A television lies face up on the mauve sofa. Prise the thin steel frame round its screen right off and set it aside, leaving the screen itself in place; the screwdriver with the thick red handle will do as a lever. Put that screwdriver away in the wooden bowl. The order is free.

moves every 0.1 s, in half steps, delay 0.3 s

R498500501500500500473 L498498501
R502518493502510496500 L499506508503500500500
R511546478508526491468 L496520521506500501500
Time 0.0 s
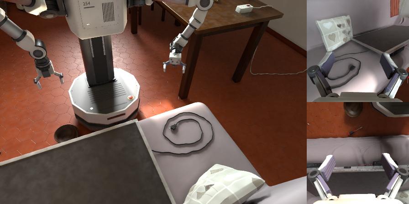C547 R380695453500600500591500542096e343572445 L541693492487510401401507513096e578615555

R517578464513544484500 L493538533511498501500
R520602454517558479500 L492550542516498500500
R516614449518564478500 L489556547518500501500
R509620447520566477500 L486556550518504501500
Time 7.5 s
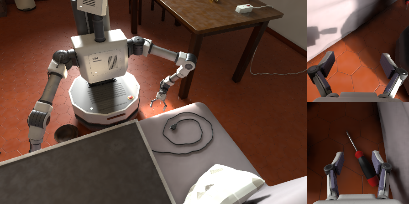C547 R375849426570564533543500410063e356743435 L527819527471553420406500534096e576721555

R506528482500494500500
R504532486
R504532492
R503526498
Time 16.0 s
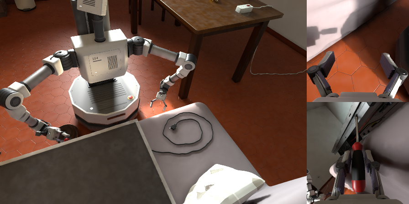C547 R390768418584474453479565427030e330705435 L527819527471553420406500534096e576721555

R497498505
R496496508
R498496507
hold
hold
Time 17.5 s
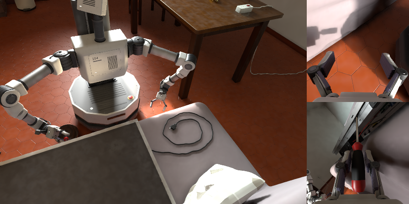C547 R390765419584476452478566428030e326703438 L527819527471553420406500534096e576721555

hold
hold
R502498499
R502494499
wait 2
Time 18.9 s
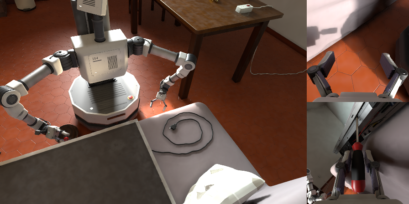C547 R390766419585475453479565427030e327703437 L527819527471553420406500534096e576721555

R503492495491518515500
R503492498490518516500
R503490498490518516500
R503490498491516515500
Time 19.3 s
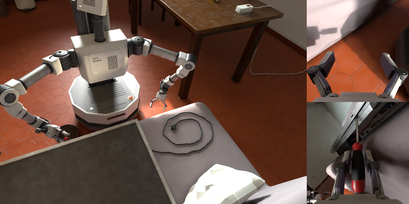C547 R390766419583478449472562427030e325702438 L527819527471553420406500534096e576721555

R502492496493510508500
hold
R503492495497502500500
hold
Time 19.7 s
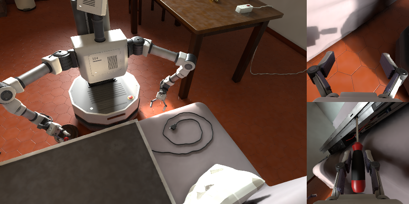C547 R390766420580485441457554428030e321701441 L527819527471553420406500534096e576721555

hold
hold
R503492495499496493500
R503492495505488483500
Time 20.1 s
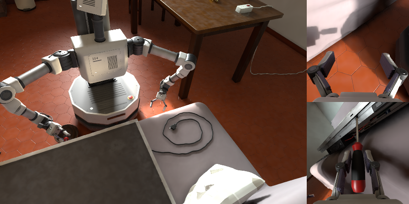C547 R390766419579485441456553428030e320701441 L527819527471553420406500534096e576721555

R502492493508480478500
R504492492510478474500
R505492493510478474500
R505494493511478476500
R505492493511478476500
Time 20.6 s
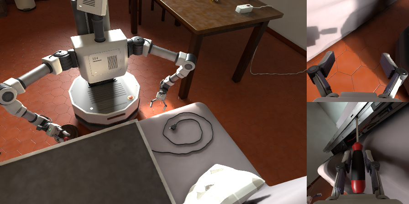C547 R390766419582481446466559427030e323702440 L527819527471553420406500534096e576721555

R505492493511478476500
R505492493509484480500
hold
R506492495502498496500
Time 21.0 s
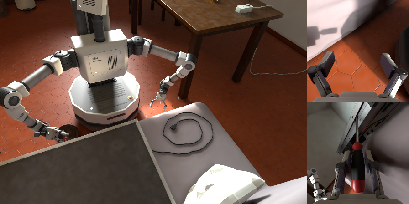C547 R390766419586470458489569428030e330705435 L527819527471553420406500534096e576721555

hold
hold
R505492493498502501500
R505492493495510509500
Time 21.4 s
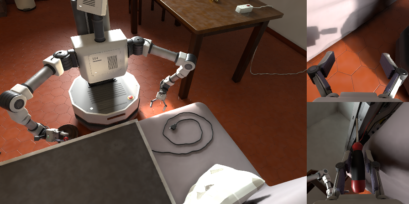C547 R389766419586465463500572431030e334707433 L527819527471553420406500534096e576721555

R506490495491518517500
R506490495489524522500
R505488496487524523500
R503488495487524523500
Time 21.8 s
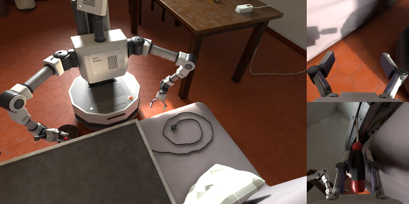C547 R390766419586466462497571430030e333707434 L527819527471553420406500534096e576721555

R503488495486524521500
R503490495486524521500
R505488496486524521500
R506488495486524521500
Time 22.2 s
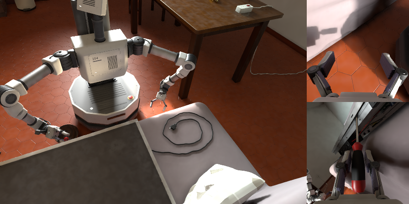C547 R390766419584478451475564427030e325702438 L527819527471553420406500534096e576721555

R505488496486524521500
R503488495490516513500
R503490495494506505500
hold
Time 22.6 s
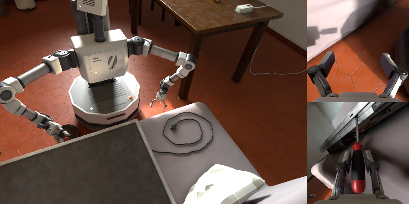C547 R390766419578486440454553428030e320700441 L527819527471553420406500534096e576721555

R505490493
hold
R503492495498498497500
R503494495498494491500
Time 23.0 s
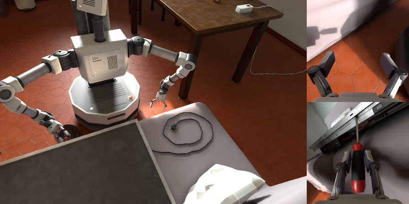C547 R390766420575489435446547430030e320700442 L527819527471553420406500534096e576721555

R503498495499490486500
R504500492499484480500
R505502491501480476500
R505502491503478475500
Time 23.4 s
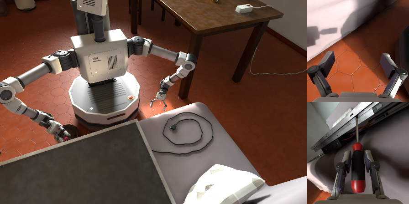C547 R390766419576487437449549429030e320700441 L527819527471553420406500534096e576721555

R507500492503480475500
R507500492503482478500
R508498494502486483500
hold
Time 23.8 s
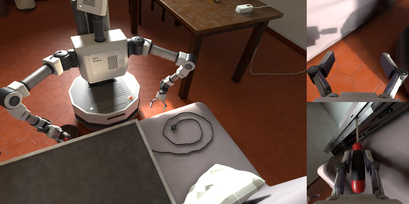C547 R390767418581475448468556424030e329704436 L527819527471553420406500534096e576721555

R509498495499496496500
hold
hold
hold
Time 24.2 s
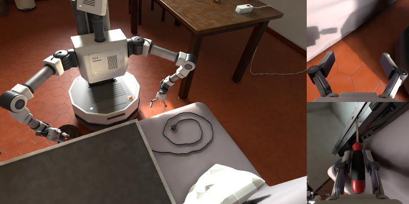C547 R390767418582468453479560423030e335708433 L527819527471553420406500534096e576721555

hold
R511496494
hold
R512494493497500500500
R512494493495506504500
R512494493493512511500
R511494494491516515500
R509494493490516516500
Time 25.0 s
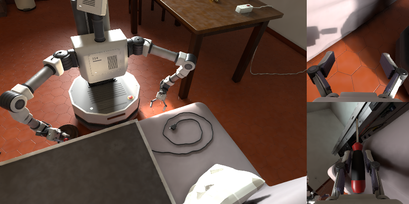C547 R390767418582469452478559423030e335708433 L527819527471553420406500534096e576721555

R508494494490518516500
R507494492490518516500
R504494492490518516500
R502494493491516515500
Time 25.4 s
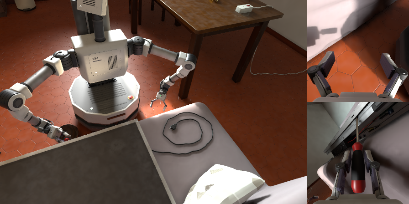C547 R391767418580475445464553423030e333706434 L527819527471553420406500534096e576721555

R502496493495512509500
hold
hold
R500494497500502500500
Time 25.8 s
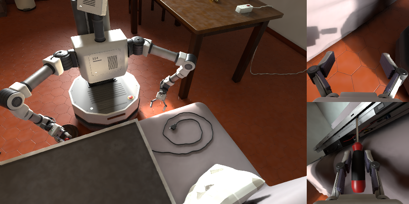C547 R391767418575479438451544425030e333704434 L527819527471553420406500534096e576721555

R499492498
R499490498
R500490500
R500490500
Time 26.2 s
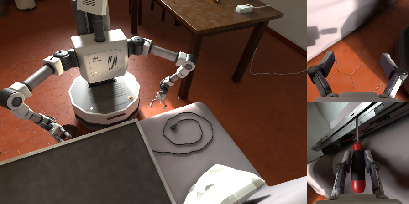C547 R391767418575479437450544426030e333704434 L527819527471553420406500534096e576721555

R500492500
hold
hold
R500496503500500500500
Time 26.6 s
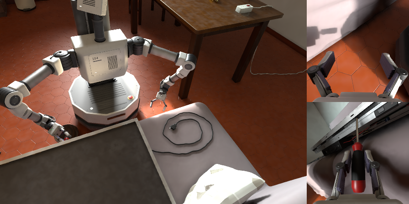C547 R391765418575480437449544426030e331703435 L527819527471553420406500534096e576721555

R498496504503500500500
R498498507504500502500
R498500507504500502500
R498500507504500502500
R497498505504500502500
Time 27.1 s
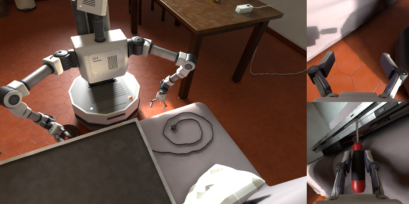C547 R391765418575481436449545427030e329702436 L527819527471553420406500534096e576721555

R497498505504500502500
R497498505504500502500
R497500505504500502500
R497500505504500502500
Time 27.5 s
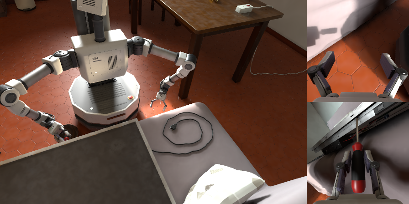C547 R391766419575485436448547428030e325701438 L527819527471553420406500534096e576721555

hold
hold
hold
R496500511
